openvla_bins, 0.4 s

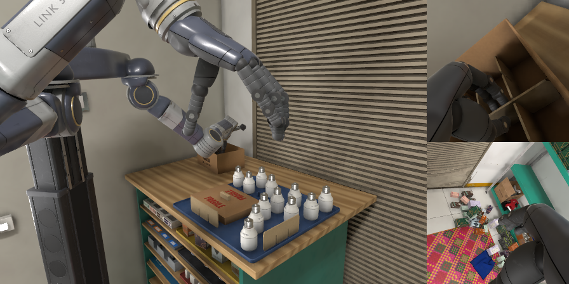R 24 -19 369, 4 97 25, 98 2 -22, 96, tips 15 -12 123, 21 106 124, 4 106 125, -13 107 122, -28 104 102. L 37 72 1523, 1 94 35, 48 30 -82, 12, tips 15 -34 124, 24 -61 125, 7 -61 125, -10 -41 62, -22 -39 57. Base. Camera 510, -4 -97 -25

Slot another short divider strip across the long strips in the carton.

128 128 128 128 128 128 255 128 128 128 128 128 128 128 128 128 128 128 128 128 128 128 127 78 111 128 131 129 34 128 128 128 128 128 128 128 128 128 128 128 129 128 128 129 128 128 128
